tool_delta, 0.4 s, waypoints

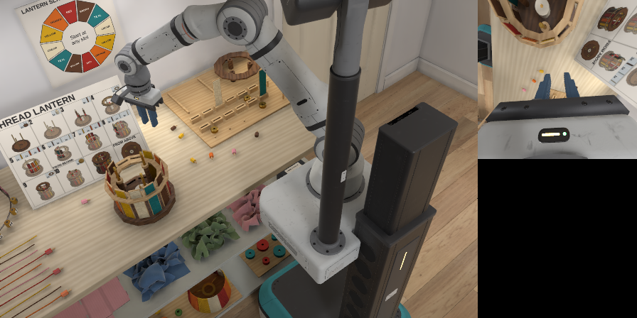R -352 877 1024, -1 100 0, -88 0 48, 26. Base. Camera 1092, -6 72 69, 100 9 0

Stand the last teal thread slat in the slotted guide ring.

R352452497500499518500 B500500500
